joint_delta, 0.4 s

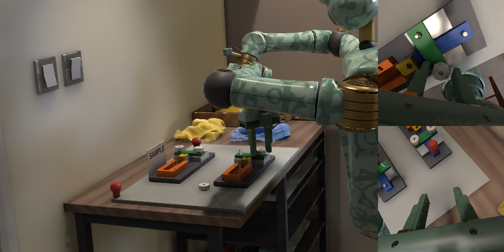R joints 125 61 -106 95 -80 74 -57, 574 -258 1019, 25 52 -82, 91 -42 1, 42. L joints 110 6 -94 101 -114 101 20, 415 -45 918, -1 -2 -100, -68 -73 2, 38. Torso joints 231. Base. Camera -116 1630 1394, 40 -89 -22, -92 -40 -7

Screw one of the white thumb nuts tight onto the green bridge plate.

R501500500500500501500500 L456501544502431568999500 B500500500
